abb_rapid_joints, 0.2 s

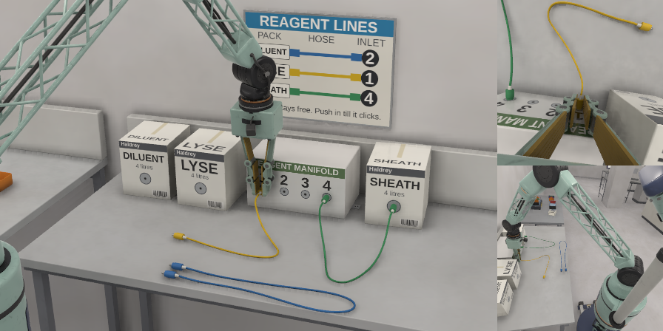R joints -14 46 98 4 32 -32, 841 209 979, 6 5 -100, -67 74 0, 15. Torso joints 219. Base. Camera -119 -1606 1909, 42 82 -39, 89 -46 -2
MoveAbsJ [-13.6,45.8,97.8,3.9,32.2,-31.5], vmax, fine, tool0;
g_MoveTo 15.3;
Set_torso [218.8];
Set_base [0.0,0.0,0.0];

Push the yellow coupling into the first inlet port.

MoveAbsJ [-13.6,45.7,98.0,3.9,32.1,-31.5], vmax, fine, tool0;
g_MoveTo 30.6;
